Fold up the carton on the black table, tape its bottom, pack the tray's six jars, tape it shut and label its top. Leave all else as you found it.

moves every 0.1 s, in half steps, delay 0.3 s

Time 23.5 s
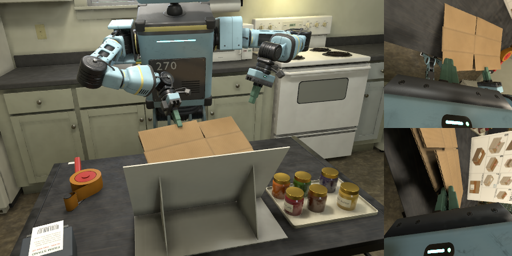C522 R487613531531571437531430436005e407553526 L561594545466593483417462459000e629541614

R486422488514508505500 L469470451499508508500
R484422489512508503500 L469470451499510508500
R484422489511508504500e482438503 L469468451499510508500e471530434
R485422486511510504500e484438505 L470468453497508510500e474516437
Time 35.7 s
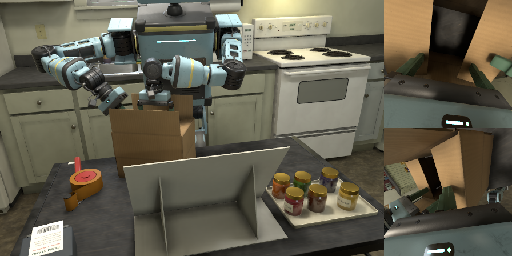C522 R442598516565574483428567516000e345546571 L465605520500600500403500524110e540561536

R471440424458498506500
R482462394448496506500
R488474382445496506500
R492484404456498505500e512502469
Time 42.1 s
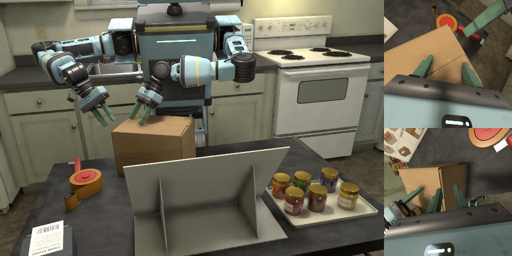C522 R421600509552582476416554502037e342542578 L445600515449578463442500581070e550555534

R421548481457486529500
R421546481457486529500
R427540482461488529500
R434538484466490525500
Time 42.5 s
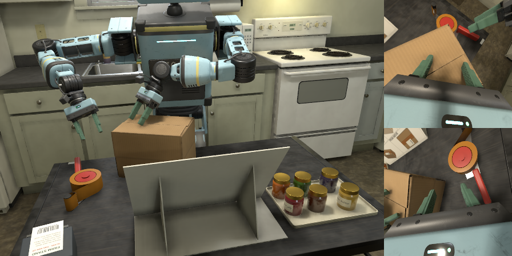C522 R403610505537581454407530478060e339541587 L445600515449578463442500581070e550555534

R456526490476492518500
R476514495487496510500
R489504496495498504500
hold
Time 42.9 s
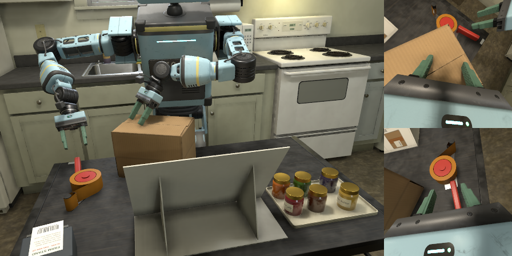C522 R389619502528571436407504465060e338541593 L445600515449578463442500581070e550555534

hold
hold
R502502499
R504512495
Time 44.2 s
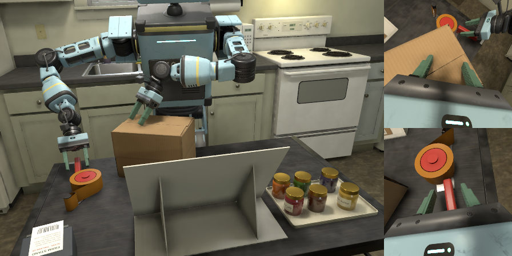C522 R391639495527569433407500463060e342553582 L445600515449578463442500581070e550555534

hold
hold
R500500500500500500460
R500502500500500500460
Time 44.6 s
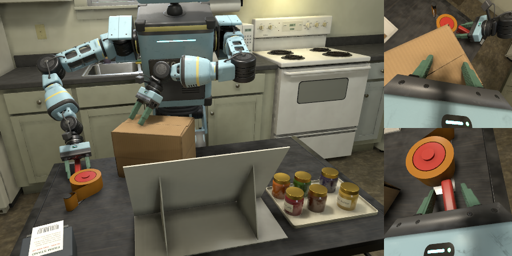C522 R392646491526569433407500464060e345558578 L445600515449578463442500581070e550555534

R500502500500500500460
R499502498500500500460
R499500498502500499471
hold
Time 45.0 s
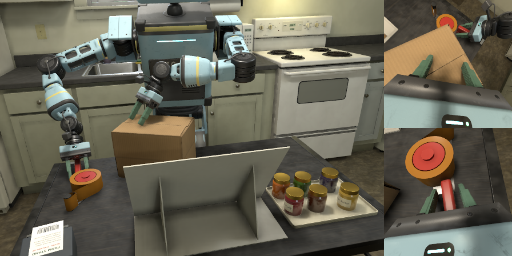C522 R392646491526569433407500464043e345558578 L445600515449578463442500581070e550555534

hold
hold
R502448499
R502396499
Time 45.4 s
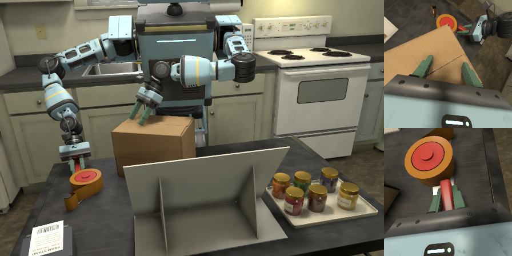C522 R392646491526569433407501464022e345558578 L445600515449578463442500581070e550555534

R501368494497500500500
R500370497
R500370497
R500372497
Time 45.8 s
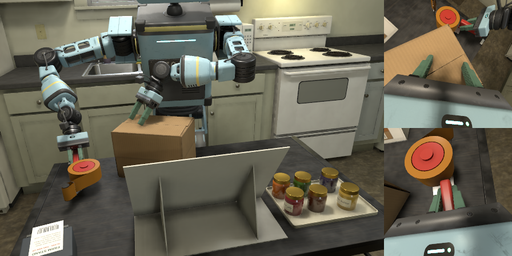C522 R392632492526571434407500464022e342551579 L445600515449578463442500581070e550555534

R501372494
R504374495
R516384498502500496500
R530396500511502494500
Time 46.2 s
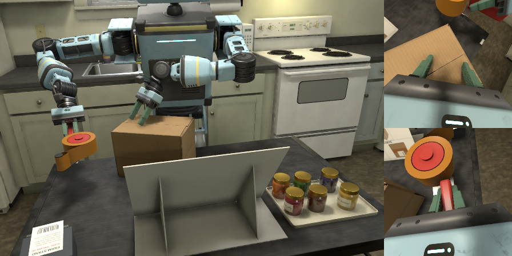C522 R392605492525571434407500464022e338541588 L445600515449578463442500581070e550555534

R543416501528504491500
R554434505546504488500e517484425
R566442509554504485500e528478407
R574444510557504486500e538474400
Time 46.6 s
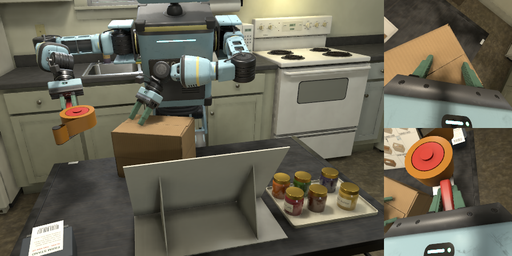C522 R396581492526575440407504465022e338537591 L445600515449578463442500581070e550555534

R579446513557504486500e546472401
R579442513557506486500
R578442512557506486500
R578444512558506487500
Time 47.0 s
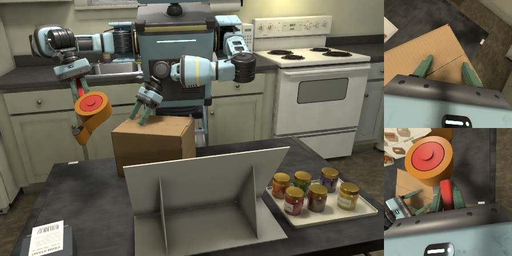C522 R411569496532592476407525473022e344533572 L445600515449578463442500581070e550555534

R578442512558504487500
R578440512557504486500
R578442512557506486500e570484441
R581446512555506487500e571488448
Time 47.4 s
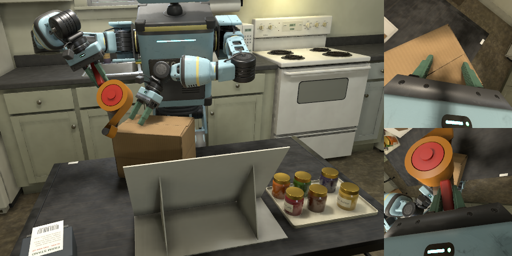C522 R428557500539591517409540492022e358527552 L445600515449578463442500581070e550555534

R586456509548504492500e573496454
R594466506539504496500e575498457
R604486503522502503500e577494463
R613498501509500508500e584488465
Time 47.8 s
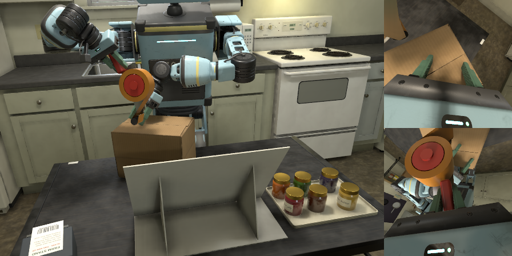C522 R445544503547572551413546514022e374524538 L445600515449578463442500581070e550555534

R619506499504500512500e595486470
R620512498502502513500
R619510497502500513500
R615516497504500512500
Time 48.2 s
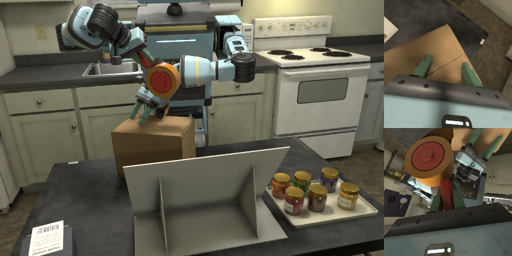C522 R469542504544566561411539522022e392522529 L445600515449578463442500581070e550555534

R606524499503500510500
R587534500503500510500e600506504
R550548500e550516503
R516558501499502498500e496530495
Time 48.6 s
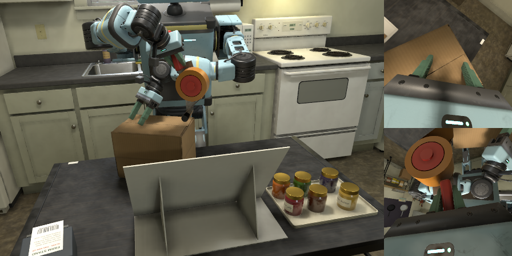C522 R495545505536569563407528523022e418521525 L445600515449578463442500581070e550555534

R491570502498502494500e466538491
R481568501e460536492
R486546501500500497500e475524496
R494520499e489510498
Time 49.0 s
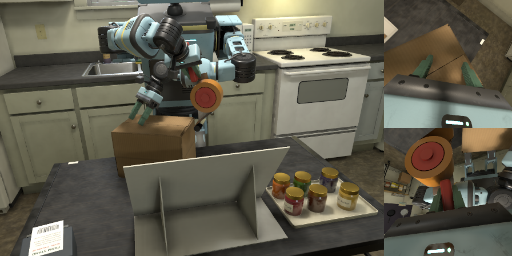C522 R504557506535570563406525524022e430525525 L445600515449578463442500581070e550555534

R499502498
R497502500499500498500
hold
R499498498500500497500
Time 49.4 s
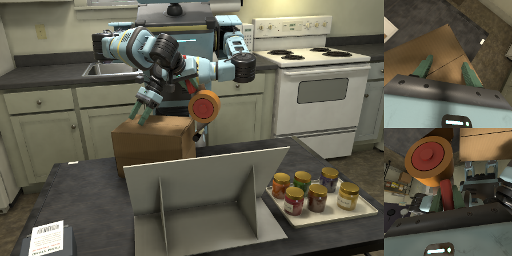C522 R502565506536569563407527524022e425530523 L445600515449578463442500581070e550555534

R498498497
R487500500
R476500505
R472500506
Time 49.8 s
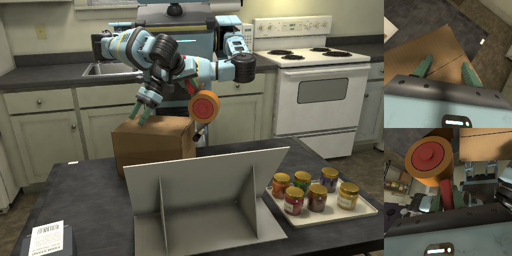C522 R502565506536569563407527523022e424530523 L445600515449578463442500581070e550555534

R474498505
R484498502
R491500502
hold
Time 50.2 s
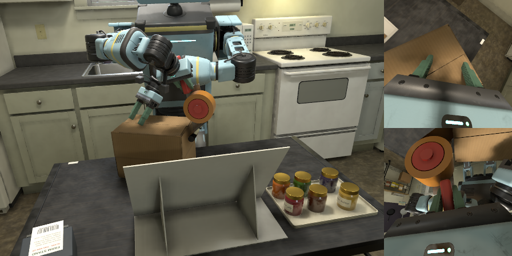C522 R497566507536569563407527524022e419530523 L445600515449578463442500581070e550555534

hold
R496498498
hold
hold
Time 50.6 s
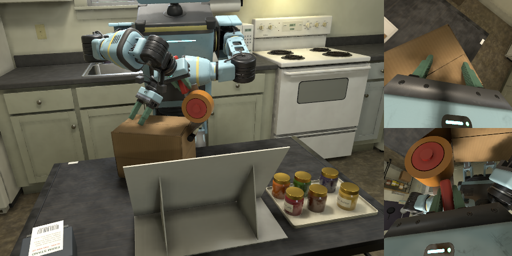C522 R496566508538569562407530524022e416531523 L445600515449578463442500581070e550555534

R491490502
R487478502
R488468501
R493464500
R494464499
R496468498
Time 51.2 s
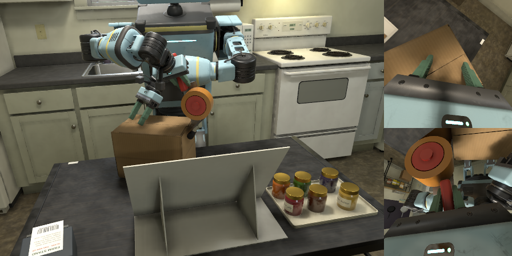C522 R495562508539568562408531524022e414530523 L445600515449578463442500581070e550555534

R497472500e516476501
R496476501e510478503
R488484501500500500500e491490502
R481492501499500496500e477496502
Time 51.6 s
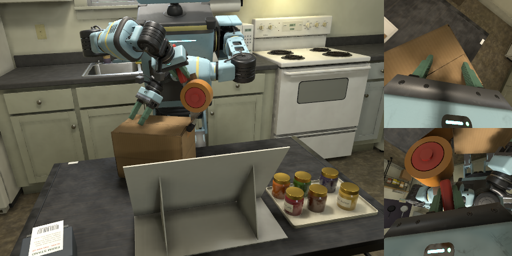C522 R495555508538569562407529524022e415527524 L445600515449578463442500581070e550555534

R478500504499500496500
R478500504499500496500
R478504504499500496500
R480502503
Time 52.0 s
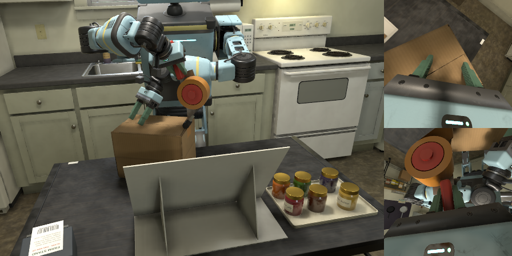C522 R492553509537569563407529523022e414524524 L445600515449578463442500581070e550555534

R488502501
hold
hold
R482502503499500496500
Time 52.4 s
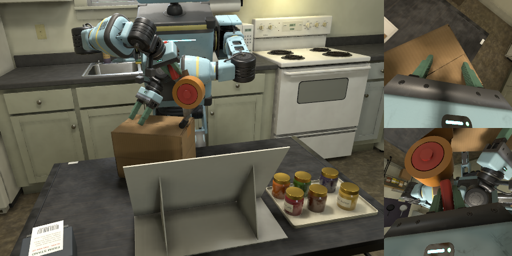C522 R487553510539568562408531523022e408525525 L445600515449578463442500581070e550555534

R464504509498500494500
R454504509498500494500
R462502509499500496500 L503514500502498496460
R478502504500500497500 L505500504502498496460
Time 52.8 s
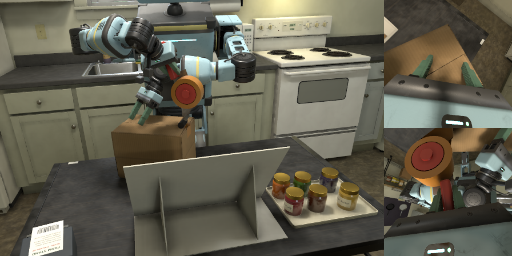C522 R485553510540568562409533523022e405525525 L445600515449577463442500581070e550555534

L513488508502498496460
L527484523502500499460
R500500500 L540492540500500500467
L544500550
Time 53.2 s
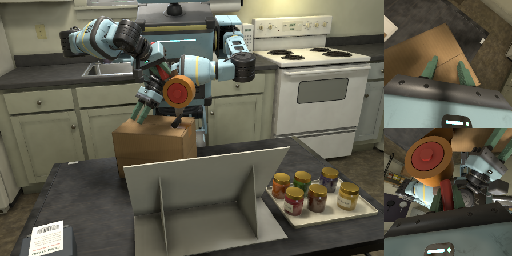C522 R478554512543567561410537523022e396527527 L445599515450579463441500581040e550554534

L543502548
L537504540
L531510532
L516518518
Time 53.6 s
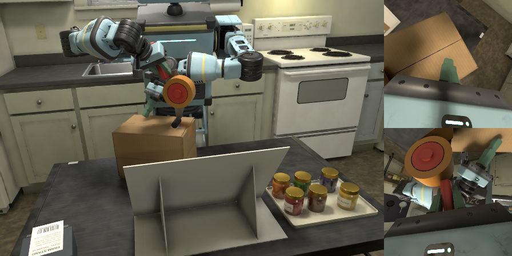C522 R478554512542567561410536523022e396527527 L454598524450578463441500581000e557554535

R496502501 L505524506
R475504506499500496500 L498518501
R451506511498500491500e444508519
R439508515497500490500e436508525
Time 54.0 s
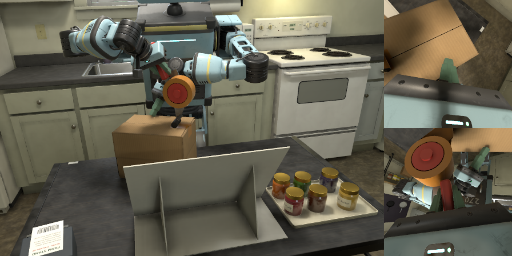C522 R478554512542567561410536523022e396527527 L459600530450578463441500581000e562555536

R439508515498500491500e439512528
R439508515498500491500e443512527
R439508515497500492500
R439508515498500494500
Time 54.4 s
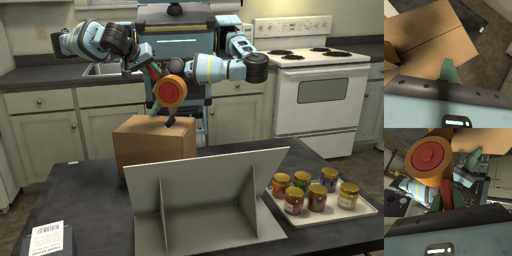C522 R468554514547565560413543522022e386528531 L459600530449578463441500581000e563556536

R439508515498498494500
R439508515498498491500
R439508515500500493500
R438508514498500494500
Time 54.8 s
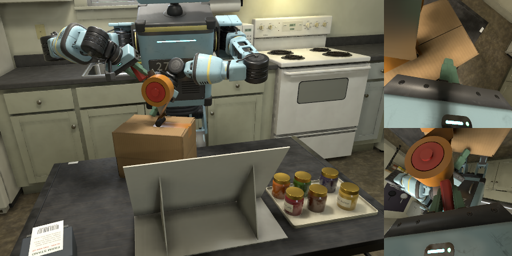C522 R455556518553562558417551521022e372532538 L459600530449578463441500581000e563556536

R439510515498500494500e460502540
R439510515498500494500
R439510515498500494500
R441510514498500494500
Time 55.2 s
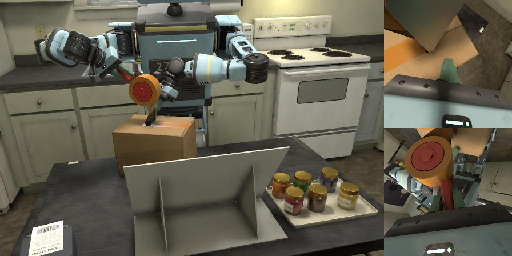C522 R442557521557558557421558520022e362535546 L459600530449578463441500581000e563556536

R439512515498498494500
R439512515498498494500
R441510514499500496500
R441510514499500496500
